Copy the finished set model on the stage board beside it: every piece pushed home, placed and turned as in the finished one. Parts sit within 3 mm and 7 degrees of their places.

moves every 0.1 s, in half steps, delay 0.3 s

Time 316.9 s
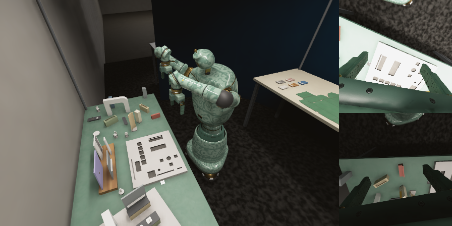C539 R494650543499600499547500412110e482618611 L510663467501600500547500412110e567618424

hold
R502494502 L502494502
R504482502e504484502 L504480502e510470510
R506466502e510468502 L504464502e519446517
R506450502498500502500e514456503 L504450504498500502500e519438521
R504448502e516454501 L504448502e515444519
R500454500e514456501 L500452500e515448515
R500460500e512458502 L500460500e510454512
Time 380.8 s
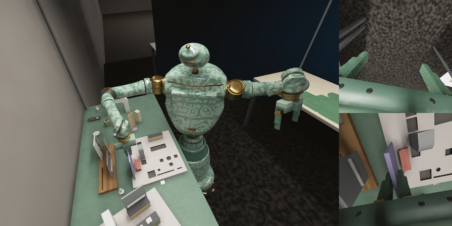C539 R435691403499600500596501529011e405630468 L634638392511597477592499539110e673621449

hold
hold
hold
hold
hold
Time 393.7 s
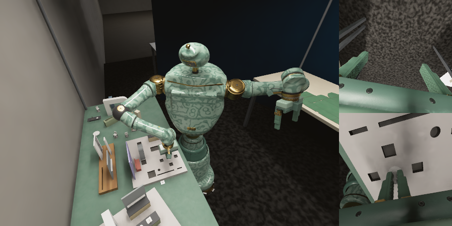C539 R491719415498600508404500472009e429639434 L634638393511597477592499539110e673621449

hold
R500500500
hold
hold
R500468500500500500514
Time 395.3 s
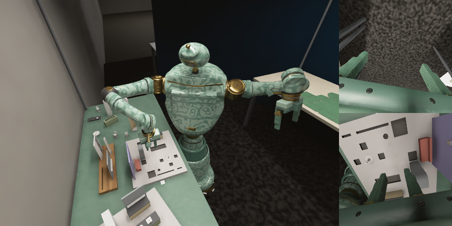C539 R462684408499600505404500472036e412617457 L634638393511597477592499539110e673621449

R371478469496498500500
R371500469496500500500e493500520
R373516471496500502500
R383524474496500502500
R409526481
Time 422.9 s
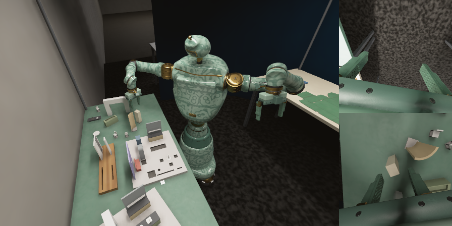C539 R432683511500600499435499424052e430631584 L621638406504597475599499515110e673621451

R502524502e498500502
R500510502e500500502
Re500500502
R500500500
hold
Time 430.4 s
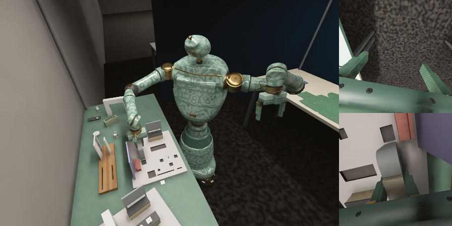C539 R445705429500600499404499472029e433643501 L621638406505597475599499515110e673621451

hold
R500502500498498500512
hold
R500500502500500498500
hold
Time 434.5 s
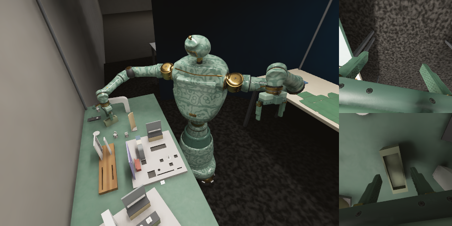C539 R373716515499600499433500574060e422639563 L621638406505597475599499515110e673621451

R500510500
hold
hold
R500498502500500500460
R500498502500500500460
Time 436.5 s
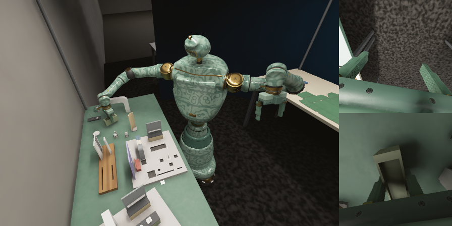C539 R376714513499600499433500575037e422638564 L621638406505597475599499515110e673621451

R578400441502508498500
R580402439500510498500
R586408437500510498500
R591420432500512498500
R599438424500514498500e488494444
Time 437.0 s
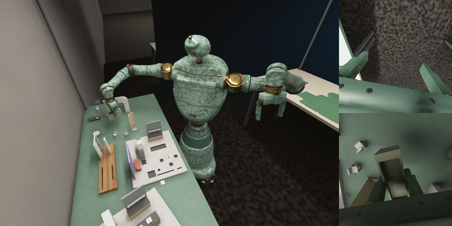C539 R396686497499600499439500579037e422633566 L621638406505597475599499515110e673621451

R605458420500516498500e487494430
R611474418500518500500
R611488418500518500500
R615492416500518498500
R615494416500516498500
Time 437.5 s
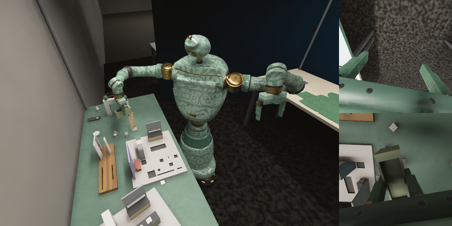C539 R420674479499600499450500587037e419632550 L621638406505597475599499515110e673621451

R611496418500516498500
R607504422500514498500
R599532428498512500500
R590562437498510500500
R576590445498508498500
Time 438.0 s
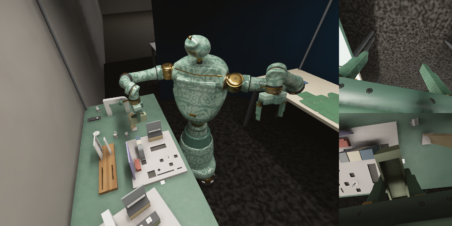C539 R453674454499600500465500594037e423635521 L621638406505597475599499515110e673621451

R564608452498506498500
R555612460498504500500
R547608468498504500500e537556471
R531590479
R516568489
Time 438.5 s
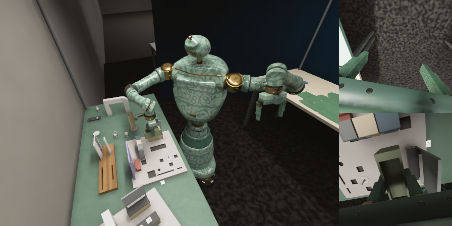C539 R469697442499600500470500595037e433650504 L621638406505597475599499515110e673621451

R506546498
R500528500e502508502
hold
hold
hold
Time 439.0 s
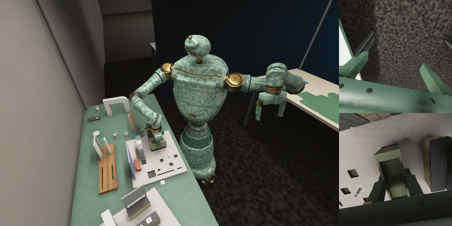C539 R474714438499600499471501596037e438658501 L621638406505597475599499515110e673621451

R498502502502500498500
R498504502
R500508502
R500510500
R500512500
R500512502
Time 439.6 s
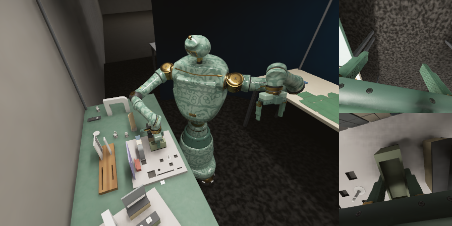C539 R473715438500600500471501596037e438658502 L621638406505597475599499515110e673621451

R500512502
R500510502
hold
R500504502
hold
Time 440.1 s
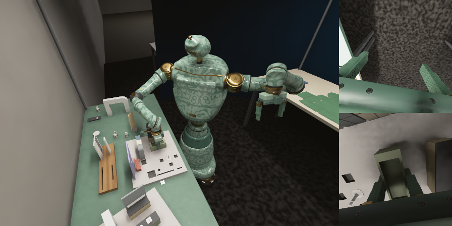C539 R473718438500600499471501596037e438660502 L621638406505597475599499515110e673621451

hold
R500504502502500500511
hold
hold
hold
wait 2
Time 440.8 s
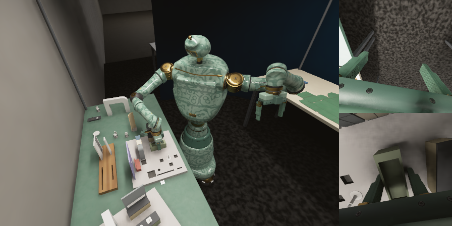C539 R473719439500600500471500596048e439660502 L621638406505597475599499515110e673621451

hold
R500466500500500500503
R498430502
R488400510
R477382523
R465374537
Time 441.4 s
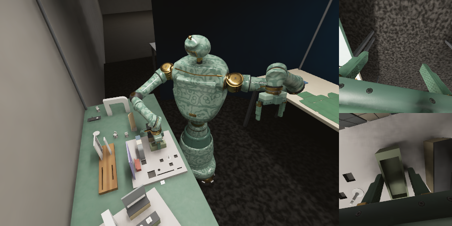C539 R473712439500600500471500596051e437656501 L621638406505597475599499515110e673621451

R454384550
R440406562
R427428577
R415462589502502500500
R408488598502504500500
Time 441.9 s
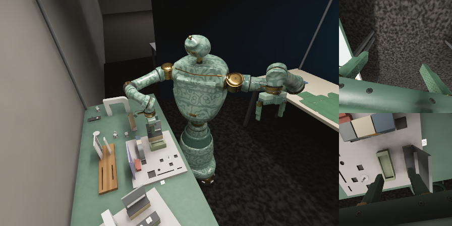C539 R463682449500600499471501596051e427639511 L621638406504597475599499515110e673621451

R404498602
R404500602500502500500
R404502602500504500500
R404504602
R406504600502502500500
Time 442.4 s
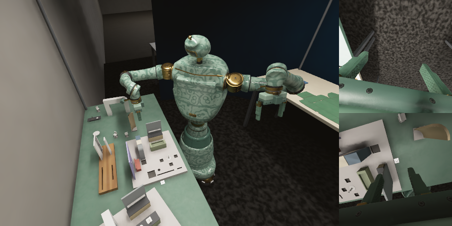C539 R439678474500600499473501596051e419634543 L621638406504597475599499515110e673621451

R404502600502504502500
R406502600500504502500
R404502602500504502500
R404502600
R404502598500502502500
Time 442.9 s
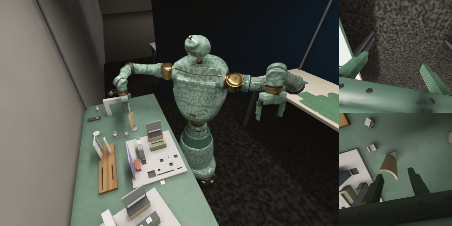C539 R414679501500600499476501597051e425630573 L621638406504597475599499515110e673621451

R406502598500504502500
R406502600
R409502594e511500518
R415502587502502502500
R433504569
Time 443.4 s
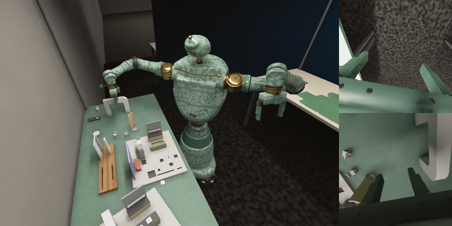C539 R389679528500600499479501598051e432626587 L621638406504597475599499515110e673621451

R450506552
R469506531
R483506517
hold
R498502500
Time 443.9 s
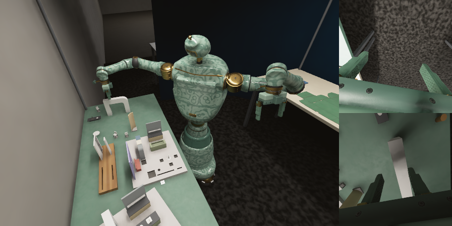C539 R373681546500600499480501598051e432626587 L621638406504597475599499515110e673621451

hold
hold
R500528504
R500554506498502500500
R500560506
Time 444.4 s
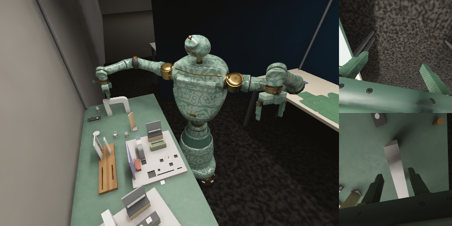C539 R372681546499600500480500598051e432626587 L621638406505597475599499515110e673621451

R500552502
R500536500
R500520500
R500508502
hold
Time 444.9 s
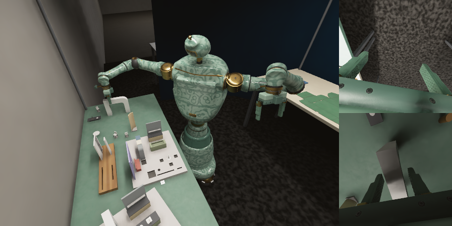C539 R372695547499600499480501598051e432627586 L621638406505597475599499515110e673621451

hold
R502500500500500500460
R500500500500500500460
R500500500500500500463
hold
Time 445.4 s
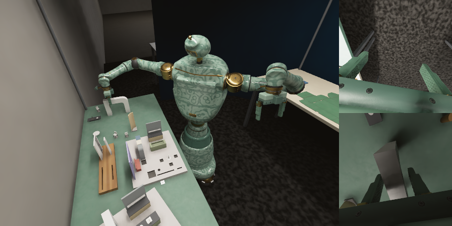C539 R372696547499600499480501598037e432627586 L621638406505597475599499515110e673621451

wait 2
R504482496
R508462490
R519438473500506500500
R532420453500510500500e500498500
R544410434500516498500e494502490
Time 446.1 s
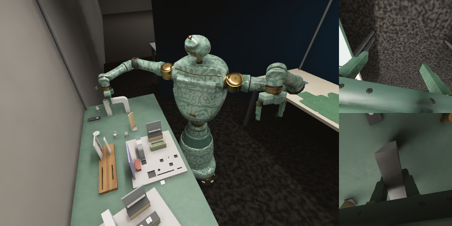C539 R372692546499600499480501598030e432627587 L621638406505597475599499515110e673621451

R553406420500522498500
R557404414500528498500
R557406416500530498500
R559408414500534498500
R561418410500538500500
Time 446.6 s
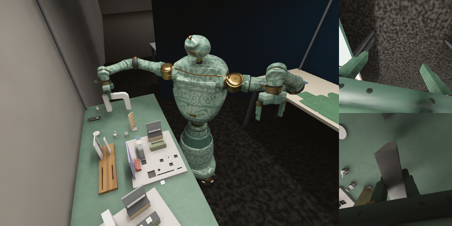C539 R382672531499600499495501600030e430626583 L621638406505597475599499515110e673621451

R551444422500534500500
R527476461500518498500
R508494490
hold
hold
